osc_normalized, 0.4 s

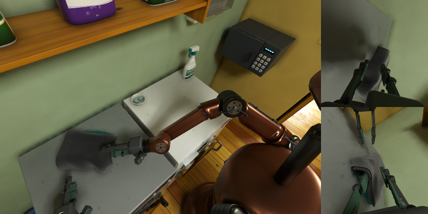R 674 445 93, 58 75 -32, 30 17 94, 42. L 659 648 59, 86 -27 -43, 41 -13 90, 44. Camera 330 475 842, 42 -43 -80, -65 -76 7

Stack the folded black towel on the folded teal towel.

[0.056, 0.061, 0.006, 0.000, 0.000, 0.000, 0.43, 0.000, 0.000, 0.000, 0.000, 0.000, 0.000, 0.37]
